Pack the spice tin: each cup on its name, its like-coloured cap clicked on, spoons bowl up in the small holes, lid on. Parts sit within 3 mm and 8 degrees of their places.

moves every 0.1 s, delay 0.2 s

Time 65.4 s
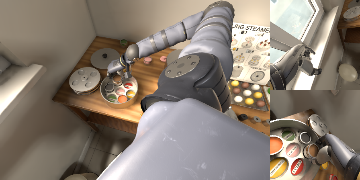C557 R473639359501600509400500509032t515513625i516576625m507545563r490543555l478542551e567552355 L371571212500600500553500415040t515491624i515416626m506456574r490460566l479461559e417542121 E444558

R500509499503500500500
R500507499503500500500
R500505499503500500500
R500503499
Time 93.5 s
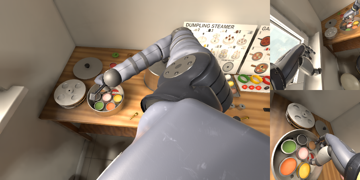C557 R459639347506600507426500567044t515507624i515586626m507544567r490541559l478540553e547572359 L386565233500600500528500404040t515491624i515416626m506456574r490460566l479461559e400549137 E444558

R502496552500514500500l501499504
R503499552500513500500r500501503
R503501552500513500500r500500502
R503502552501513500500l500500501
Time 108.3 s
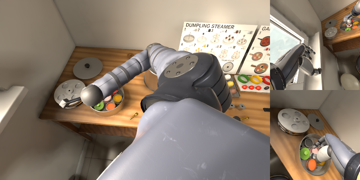C557 R453632328500600500473500596014t516526624i516566626m507544565r490541558l478540553e523587355 L386565233500600500528500404040t515491624i515416626m506456574r490460566l479461559e400549137 E444558

R532485542500518500500m500500506l500500502e535479509
R533491544500518499500r500500504l501500502e537477507
R533496544500518499500m499500502r500500502
R532499544500518500500m499500502r500500502
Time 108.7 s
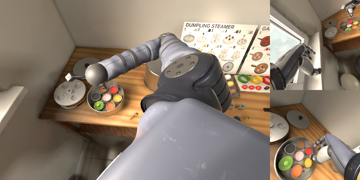C557 R466624346500600500500500600017t515524624i515569626m507543572r490540564l478539556e536578359 L385565233500600500528500404040t515491624i515416626m506456574r490460566l479461559e399549137 E444558

R532500544500518500500l500500502
R533499545500518500500
R533499545501518500500
R532500544501518500500l500500501
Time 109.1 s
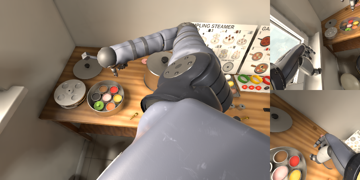C557 R480624365500600499526501596017t515524624i515569626m506543574r490540566l479539559e552568359 L386565233500600500528500404040t515491624i515416626m506456574r490460566l479461559e400549137 E444558

R532500544500518500500
R533500545500519500500
R533500544500518500500
R533502544501518499500
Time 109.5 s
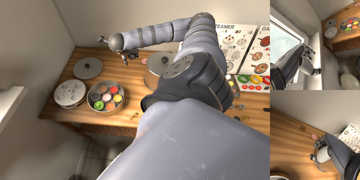C557 R494624384500600500552501585017t515524624i515569626m506543574r490540566l479539560e560559357 L386565232500600500528500404040t515491624i515416626m506456574r490460566l479461559e400549137 E444558

R532505544501518499500
R531509543500518500500
R530516541500518500500
R528525537501518500500e490510503
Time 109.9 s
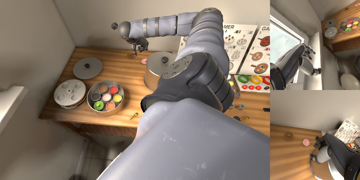C557 R508626403500600500573500568017t515524624i515569626m506543574r490540566l479539560e562557357 L386565232500600500528500404040t515491624i515416626m506456574r490460566l479461559e400549137 E444558

R522536529501517500500
R515541521501516500500
R507538510500512499500
R502527503500507499500
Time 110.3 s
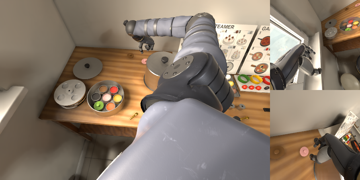C557 R518640416500600500588501547017t515524624i515569626m506543574r490540566l479539560e556564358 L385565232500600500528500404040t515491624i515416626m506456574r490460566l479461559e400549137 E444558

R500514499
R500504499501500500500
hold
hold
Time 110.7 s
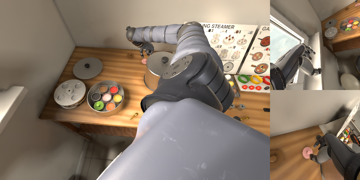C557 R519647417500600500591500542017t515524624i515569626m506543574r490540566l479539560e553569358 L386565232500600500528500404040t515491624i515416626m506456574r490460566l479461559e400549137 E444558

R500507500
R499513500
R499518499
R500519499
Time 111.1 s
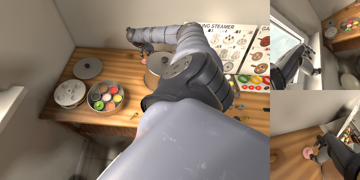C557 R519650417500600500591500542017t515524624i515569626m506543574r490540566l479539560e552570358 L386565232500600500528500404040t515491624i515416626m506456574r490460566l479461559e400549137 E444558

R501516500
R500512500t500504500i500494499
R500507500
R500504500t500504500i500494500
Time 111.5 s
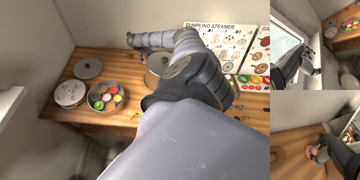C557 R519657417500600500591500542016t515525624i515568626m506543574r490540566l479539560e550574357 L386565232500600500528500404040t515491624i515416626m506456574r490460566l479461559e400549137 E444558

Rt499504500i500496500
Ri500496500
Rt499504500i500495500
Rt500504500i500495500
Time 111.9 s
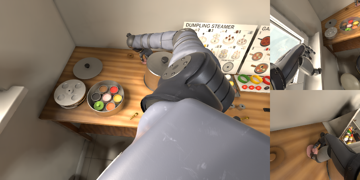C557 R519658417500600500591500542008t515530624i516562625m506543574r490540566l479539560e549575357 L386565232500600500528500404040t515491624i515416626m506456574r490460566l479461559e400549137 E444558

R500498500t501500500i500499500
R500488499500498500500t501506498i501494497m500500499r500500499l500500499
R500476500500496500500t501513496i502488495m500500497r500500497l501500497
R500461500500491500500t502518494i503484494
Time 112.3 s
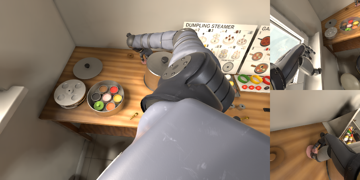C557 R519656417500600500590500543006t515530624i516560625m506543574r490540566l478539559e550574357 L386565232500600500528500404040t515491624i515416626m506456574r490460566l479461559e400549137 E444558

R499450499500487500500m500500497r500500497
R496446494500485500500m500500497r500500497l501501497
R491450487500484500500m500500497
R481463475499484500500m500500497r500500497
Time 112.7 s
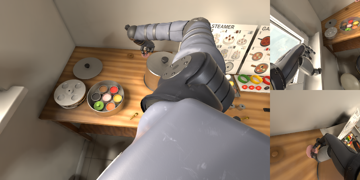C557 R518637416500600500582499558004t515532624i516559625m506544570r490540562l479539556e559562357 L385565232500600500528500404040t515491624i515416626m506456574r490460566l479461559e400549137 E444558

R473477463499484500500m500500497r500500497l500500498
R468489457500484500500
R467497456500485500500t502515495m500500497r500501498l500500498
R466501455499485500500
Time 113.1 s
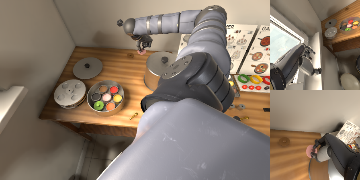C557 R508625402501600501565499576004t515532624i516559625m506544567r491540559l479540553e564555356 L386565233500600500528500404040t515491624i515416626m506456574r490460566l479461559e400549137 E444558

R466501455499484500500m500500497r499501499l500501499e490508504
R466501455499484500500e487513504
R466500455500484501500m500501498r499501499l500501499e483516504
R467501454500484500500e480520504
